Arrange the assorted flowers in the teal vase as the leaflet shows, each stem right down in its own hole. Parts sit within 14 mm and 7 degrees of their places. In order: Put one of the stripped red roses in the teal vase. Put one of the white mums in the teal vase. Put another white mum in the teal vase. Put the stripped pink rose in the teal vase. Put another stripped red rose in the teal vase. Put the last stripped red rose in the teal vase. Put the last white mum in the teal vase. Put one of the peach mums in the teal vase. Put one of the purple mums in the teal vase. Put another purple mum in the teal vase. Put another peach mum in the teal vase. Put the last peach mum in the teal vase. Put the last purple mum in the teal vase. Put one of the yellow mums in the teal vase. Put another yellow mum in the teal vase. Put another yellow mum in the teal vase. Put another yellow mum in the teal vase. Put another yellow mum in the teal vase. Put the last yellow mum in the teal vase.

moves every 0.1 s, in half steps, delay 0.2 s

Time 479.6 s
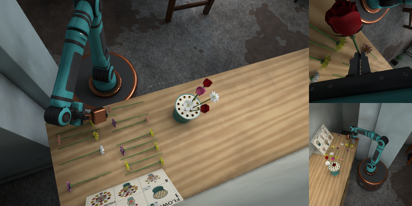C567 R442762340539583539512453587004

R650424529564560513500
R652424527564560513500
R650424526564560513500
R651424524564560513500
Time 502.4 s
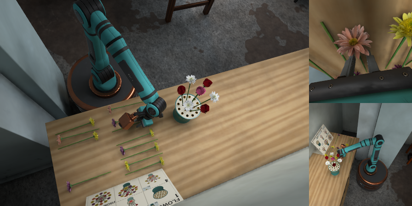C567 R502789333461591485536500407028

hold
R499498502
hold
hold
R501498503
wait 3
R499498502500500500478
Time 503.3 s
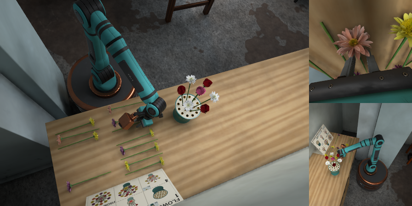C567 R502790333460591485536500407028

hold
hold
hold
hold
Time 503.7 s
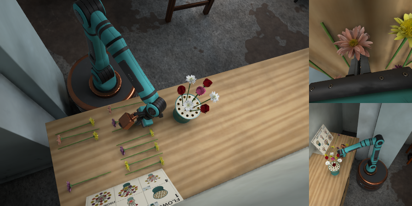C567 R502790333460591485536500407004

hold
R499472502
R500444500
R516412494507502493500
R535392485517504483500
R563378476529506469500
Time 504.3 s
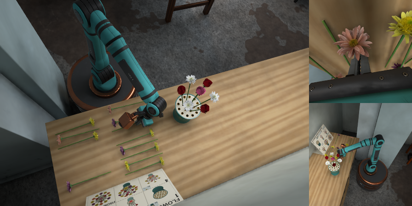C567 R502786333460591485536500407004

R584368466538508459500
R602364459546508451500
R612364454549508446500
R621366452553508444500
